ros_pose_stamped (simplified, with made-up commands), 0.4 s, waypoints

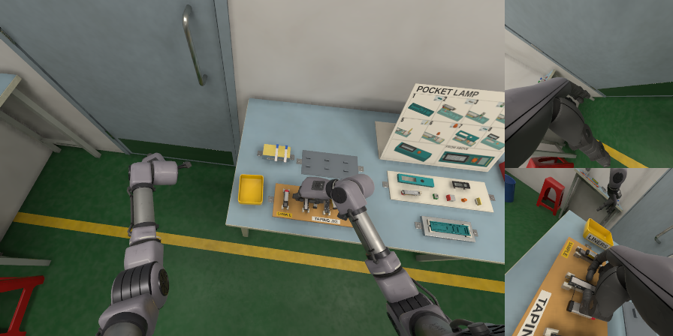R 389 -275 839, 1 0 -100, 58 81 1, 7, tips 16 30 109, 22 61 110, 5 44 69, -11 40 63, -27 38 56. L 663 219 833, 3 20 -98, -93 -34 -10, 96, tips 15 12 123, 26 -105 124, 5 -106 125, -16 -106 122, -40 -102 103. Base. Camera 218 -18 1644, 40 -12 -91, -29 -96 0
right_pose: {position: {x: 0.3888, y: -0.2747, z: 0.8393}, orientation: {x: 0.305, y: 0.952, z: 0.003, w: 0.004}}
right_gripper: {position: 0.0071}
right_thumb: {thumb_x: 0.0158, thumb_y: 0.0304, thumb_z: 0.1085}
right_index: {index_x: 0.0221, index_y: 0.0610, index_z: 0.1100}
right_middle: {middle_x: 0.0050, middle_y: 0.0440, middle_z: 0.0694}
right_ring: {ring_x: -0.0114, ring_y: 0.0404, ring_z: 0.0629}
right_little: {little_x: -0.0272, little_y: 0.0381, little_z: 0.0564}
left_pose: {position: {x: 0.6632, y: 0.2188, z: 0.8335}, orientation: {x: -0.818, y: 0.566, z: 0.045, w: 0.091}}
left_gripper: {position: 0.0960}
left_thumb: {thumb_x: 0.0150, thumb_y: 0.0120, thumb_z: 0.1231}
left_index: {index_x: 0.0259, index_y: -0.1054, index_z: 0.1244}
left_middle: {middle_x: 0.0050, middle_y: -0.1062, middle_z: 0.1253}
left_ring: {ring_x: -0.0161, ring_y: -0.1063, ring_z: 0.1217}
left_little: {little_x: -0.0397, little_y: -0.1020, little_z: 0.1032}
base: {forward: 0.0000, left: 0.0000, turn_left: 0.000}

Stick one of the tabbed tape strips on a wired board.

right_pose: {position: {x: 0.3876, y: -0.2748, z: 0.8455}, orientation: {x: 0.305, y: 0.952, z: 0.003, w: 0.004}}
right_gripper: {position: 0.0057}
right_thumb: {thumb_x: 0.0158, thumb_y: 0.0300, thumb_z: 0.1087}
right_index: {index_x: 0.0221, index_y: 0.0576, index_z: 0.1100}
right_middle: {middle_x: 0.0050, middle_y: 0.0438, middle_z: 0.0739}
right_ring: {ring_x: -0.0115, ring_y: 0.0400, ring_z: 0.0654}
right_little: {little_x: -0.0272, little_y: 0.0375, little_z: 0.0591}
base: {forward: 0.0001, left: 0.0001, turn_left: 0.000}
